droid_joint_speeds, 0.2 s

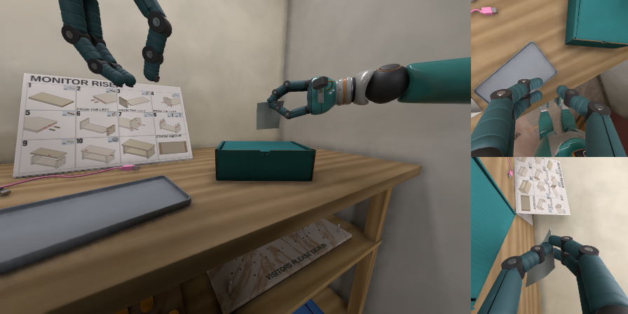R joints 70 71 -37 97 138 -24 -50, 649 -136 183, 52 84 -11, 20 0 98, 0, tips 0 -5 145, 12 7 146, -12 7 146. L joints 149 76 -95 125 -66 74 -17, 418 116 198, 18 -15 -97, -8 -99 14, 21, tips 0 20 145, 12 -19 147, -12 -19 146. Torso joints 380. Base. Head -3 13. Camera 188 -4 136, 97 -5 -23, -5 -100 0

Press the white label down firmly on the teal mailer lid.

[0.00, 0.00, 0.00, 0.00, 0.00, 0.00, 0.00, 1.00, 0.000, 0.000, 0.000, 0.000, 0.000, 0.000, 0.000, 0.000, 0.000, 0.00, 0.00, 0.00, 0.00, 0.00, 0.00, 0.00, 0.83, 0.000, 0.000, 0.000, 0.000, 0.000, 0.000, 0.000, 0.000, 0.000, 0.000, 0.000, 0.000, 0.00, 0.00, 0.00]
